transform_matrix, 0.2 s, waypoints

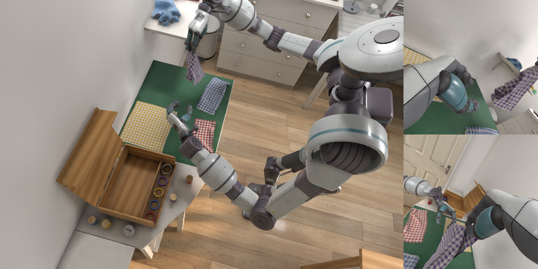R 689 -222 374, 8 33 -94, 22 91 34, 0, tips 20 48 154, 30 64 155, 6 62 155. L 671 -41 154, -1 -98 -21, -100 1 0, 46, tips 21 -25 153, 30 -91 155, 6 -91 154. Base. Camera 440 741 1328, 7 -49 -87, -95 -29 9
right matrix: -0.972 0.222 0.077 0.689 0.235 0.913 0.335 -0.222 0.004 0.343 -0.939 0.374; gripper: 0.000; thumb: 0.020 0.048 0.154; index: 0.030 0.064 0.155; middle: 0.006 0.062 0.155
left matrix: -0.002 -1.000 -0.008 0.671 -0.211 0.009 -0.977 -0.041 0.978 0.000 -0.211 0.154; gripper: 0.046; thumb: 0.021 -0.025 0.153; index: 0.030 -0.091 0.155; middle: 0.006 -0.091 0.154
base: 0.000 0.000 0.000

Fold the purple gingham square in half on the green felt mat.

right matrix: -0.972 0.222 0.077 0.689 0.235 0.913 0.335 -0.222 0.004 0.343 -0.939 0.376; thumb: 0.023 0.059 0.150; index: 0.029 0.058 0.152; middle: 0.006 0.058 0.153
left matrix: -0.006 -1.000 -0.021 0.671 -0.195 0.022 -0.980 -0.045 0.981 -0.002 -0.195 0.156; gripper: 0.042; thumb: 0.021 -0.028 0.153; index: 0.030 -0.090 0.155; middle: 0.006 -0.090 0.154
